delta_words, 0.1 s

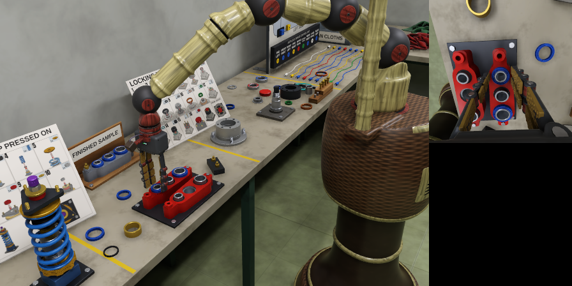R -215 727 1092, -1 100 -1, -81 0 59, 47. Base. Camera 799, -2 48 88, 100 5 0

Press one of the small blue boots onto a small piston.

R up 8 tipaway 0 B500500500
